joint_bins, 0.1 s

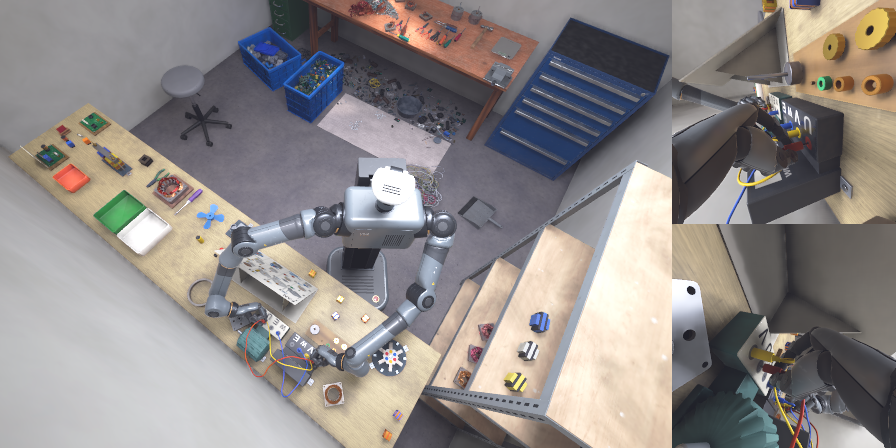R joints 48 87 -119 64 9 85 -46, 391 -483 87, 61 54 -58, -69 72 -6, 0, tips 25 40 123, 25 62 123, 6 40 64, -13 38 60. L joints 56 1 -56 53 104 -49 -138, 553 -253 87, 44 -68 -59, 84 54 1, 0, tips 24 -40 123, 25 -63 124, 6 -40 65, -13 -38 60. Torso joints 732. Base. Camera 590 -193 1517, -43 2 -90, -1 100 2

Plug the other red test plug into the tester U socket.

128 128 128 128 128 128 128 0 128 128 128 128 128 128 128 128 128 128 128 128 128 128 128 128 128 128 128 0 128 128 128 128 128 128 128 128 128 128 128 128 128 128 128 128
